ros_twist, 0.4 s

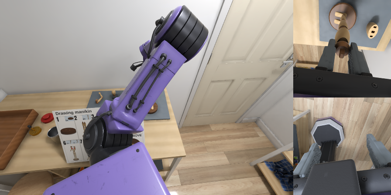R 435 -300 371, 0 0 -100, 0 -100 0, 94. L 376 558 243, 7 -3 -100, 46 89 0, 28. Base. Head 62 47. Camera 88 71 722, 32 61 -73, 88 -47 0

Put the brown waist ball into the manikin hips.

right_twist: {linear: {x: 0.000, y: 0.000, z: 0.000}, angular: {x: 0.00, y: 0.00, z: 0.00}}
right_gripper: {position: 0.094}
left_twist: {linear: {x: -0.001, y: 0.000, z: -0.002}, angular: {x: 0.00, y: 0.00, z: 0.00}}
left_gripper: {position: 0.041}
cmd_vel: {linear: {x: 0.000, y: 0.000}, angular: {z: 0.000}}
head: {pan: 0.00, tilt: 0.00}
